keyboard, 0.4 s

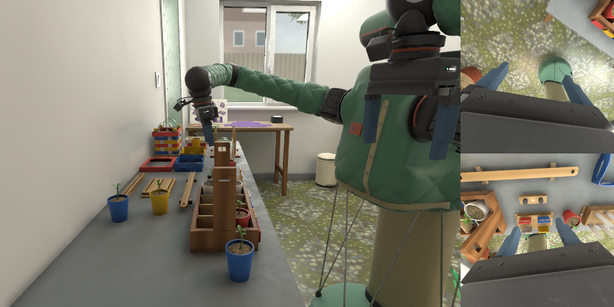R -72 180 946, 16 99 3, -23 0 97, 71. L 265 81 419, 0 100 0, -30 0 95, 110. Base. Camera 351, 0 23 97, 100 -1 0

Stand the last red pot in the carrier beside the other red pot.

R> d41 f7 w86 e2
